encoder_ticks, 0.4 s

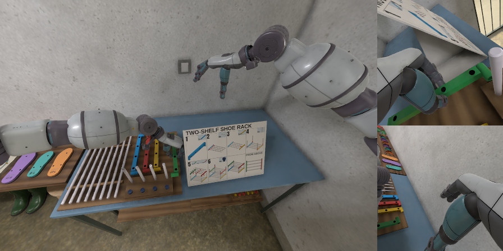R joints 83 57 -48 115 80 -61 6, 691 -165 422, 20 20 -96, 67 69 28, 119, tips 21 -14 152, 30 130 154, 6 130 155. L joints 97 41 -104 105 -84 40 146, 594 17 70, 0 3 -100, -1 100 3, 17, tips 22 -39 153, 30 -76 155, 5 -76 154. Torso joints 514. Base. Head -7 43. Camera 173 -10 690, 72 -9 -69, -12 -99 0
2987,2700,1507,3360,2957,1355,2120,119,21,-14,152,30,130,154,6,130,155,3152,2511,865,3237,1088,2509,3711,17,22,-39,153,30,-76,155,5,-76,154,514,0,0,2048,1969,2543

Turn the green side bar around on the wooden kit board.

2987,2702,1508,3361,2957,1355,2120,119,21,-14,152,30,130,154,6,130,155,3143,2495,923,3105,1208,2594,3544,3,23,-51,149,29,-69,152,6,-72,153,514,0,0,2048,1970,2543
